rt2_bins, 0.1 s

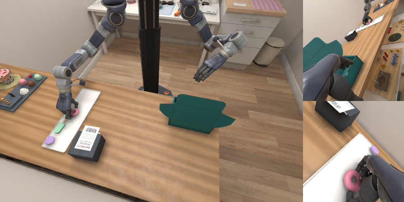R 446 -538 4, 0 0 -100, 96 -26 0, 31, tips 15 15 110, 16 78 108, 6 44 72, -10 40 64, -21 39 58. L 418 220 135, 10 -25 -96, -35 89 -27, 96, tips 15 12 123, 21 -106 124, 4 -106 125, -13 -107 122, -28 -104 102. Base. Camera 955 -162 712, -58 9 -81, 17 98 -1

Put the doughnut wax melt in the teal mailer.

0 128 128 132 128 128 128 183 128 128 128 128 128 128 128 128 127 128 128 126 128 128 127 128 128 128 128 128 128 0 128 128 128 128 128 128 128 128 128 128 128 128 128 128 128 128 128 128
